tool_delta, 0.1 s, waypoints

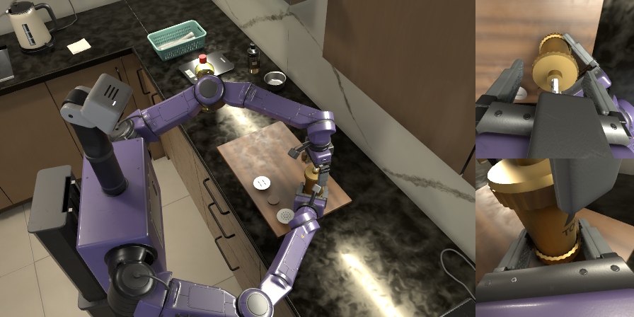R 182 1158 888, 27 34 90, 96 0 -29, 71. L 182 1066 890, 0 100 0, 27 0 -96, 94. Base. Camera 1193, -5 74 67, 100 7 0

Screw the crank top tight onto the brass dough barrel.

R499501500500499500490 L498501468500500489500 B500500500
